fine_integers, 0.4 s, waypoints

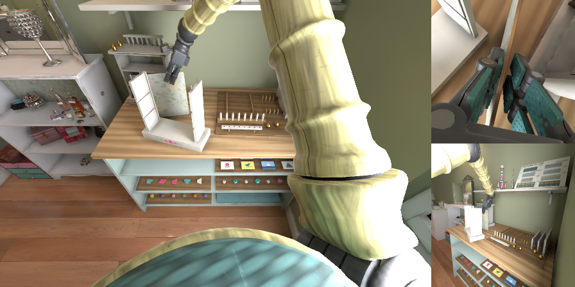R 946 -167 223, 13 47 -87, 96 -29 -1, 13. Base. Camera 123 -34 615, 63 -29 -73, -42 -91 0
94573,-16676,22262,-22275,-16542,-5748,1301,0,0,0

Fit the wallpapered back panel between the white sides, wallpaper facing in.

96038,-11716,23828,-25124,-18702,-22,1300,2,1,-3
